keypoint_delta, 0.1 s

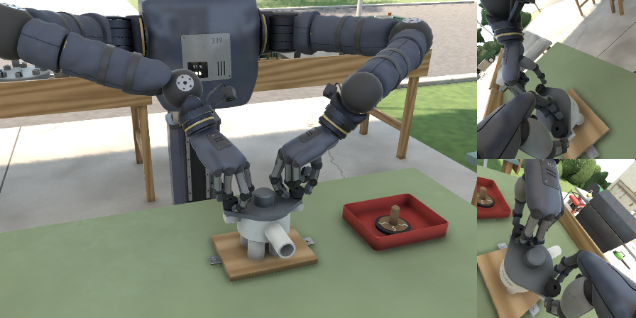R -15 424 735, 0 100 0, 72 0 -69, 32, tips 15 23 124, 23 71 126, 6 70 126, -10 40 66, -21 39 59. L 114 425 778, 0 100 0, 98 0 18, 31, tips 15 -23 124, 24 -70 125, 6 -70 125, -10 -40 66, -22 -40 59. Base. Camera 558, 0 42 91, 100 0 0

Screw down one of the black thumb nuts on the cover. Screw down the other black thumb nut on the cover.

R500500501503500496497500502t500501500i500498500m500499500r500500500l500500500 L500500500495500499504500501t500499500i500501500m500500500r500500500l500500500 B500500500
